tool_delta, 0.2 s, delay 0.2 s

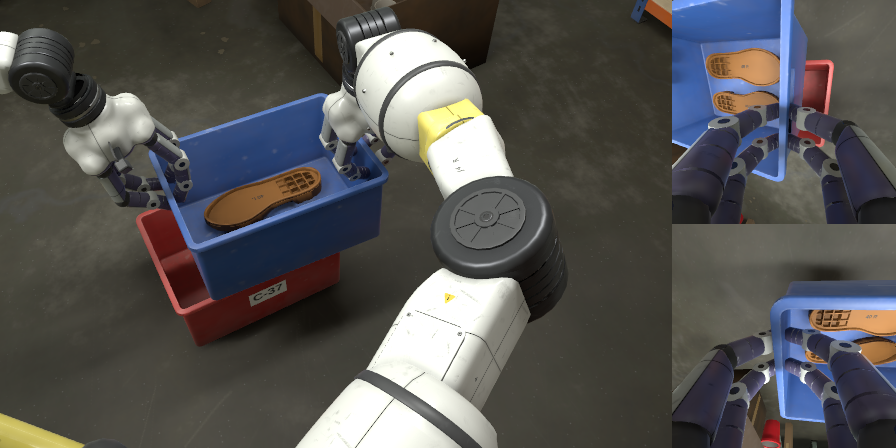R 43 949 882, 0 98 18, -90 8 -43, 0, tips 30 -10 233, 29 12 233, -29 11 233, -29 -11 235. L -337 937 796, 33 94 8, -83 33 -45, 0, tips 29 12 234, 29 -12 234, -29 -12 235, -29 11 233. Camera 1340, -1 80 60, 100 1 0

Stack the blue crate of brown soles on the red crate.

R486517497501496499500t500518492i500473486m500475489r500535480 L488515491501499501500t500482492i500530484m500532483r500474488
